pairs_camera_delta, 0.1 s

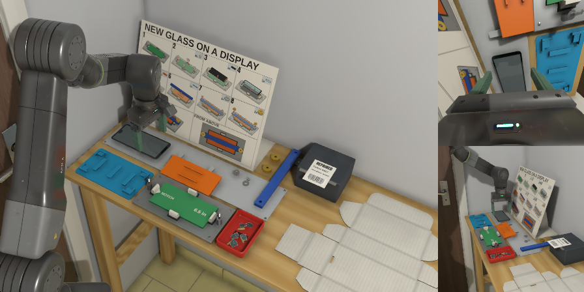R -187 -25 1460, -2 72 70, -61 54 -58, 86. Camera 1051, 2 -72 -69

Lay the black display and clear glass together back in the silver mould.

position x=-8 y=-4 z=+12 rotation rx=+0.1 ry=-4.3 rz=-4.2
